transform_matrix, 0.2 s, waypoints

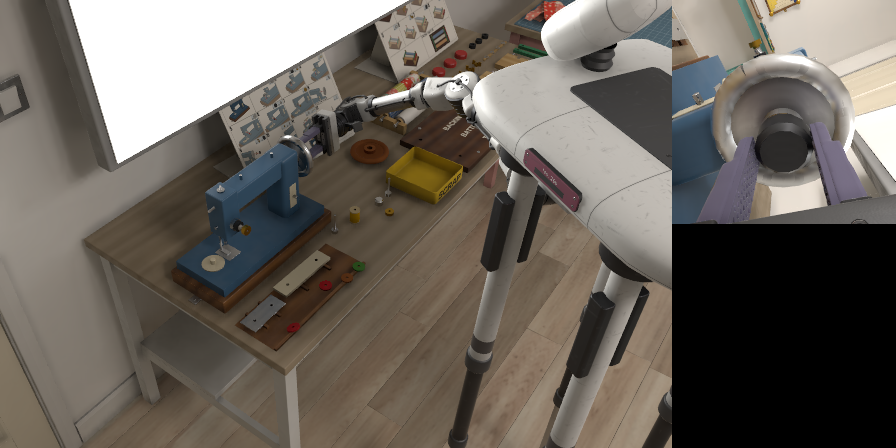R 755 324 204, -50 87 0, 14 8 99, 39. Base. Camera -644 831 1266, 69 -29 -66, -39 -92 0
matrix: -0.856 0.139 -0.498 0.755 -0.492 0.077 0.867 0.324 0.159 0.987 0.002 0.204; gripper: 0.039
base: 0.000 0.000 0.000

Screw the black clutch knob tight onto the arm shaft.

matrix: -0.856 0.138 -0.498 0.755 -0.492 0.077 0.867 0.324 0.158 0.987 0.002 0.204; gripper: 0.054
